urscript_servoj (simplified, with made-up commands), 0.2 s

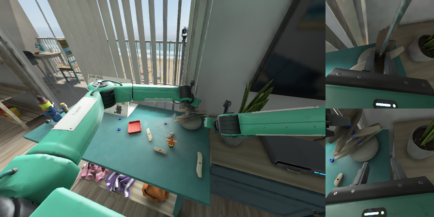R joints 115 31 -125 119 -135 58 101, 652 -104 164, 71 9 -69, 13 -99 0, 52. L joints 94 23 -98 87 -125 52 57, 790 6 177, 66 -27 -70, -39 -92 -1, 24. Torso joints 553. Base. Head 17 36. Camera 166 25 599, 76 24 -61, 29 -96 -1
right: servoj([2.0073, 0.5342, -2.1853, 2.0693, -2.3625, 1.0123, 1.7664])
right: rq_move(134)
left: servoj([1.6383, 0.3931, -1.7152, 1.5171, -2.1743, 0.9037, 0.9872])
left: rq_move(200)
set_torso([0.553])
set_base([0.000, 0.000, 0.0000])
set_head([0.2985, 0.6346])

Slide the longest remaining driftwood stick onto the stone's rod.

left: servoj([1.6384, 0.3925, -1.7153, 1.5157, -2.1715, 0.9039, 0.9850])
left: rq_move(255)
set_base([0.000, 0.000, -0.0001])
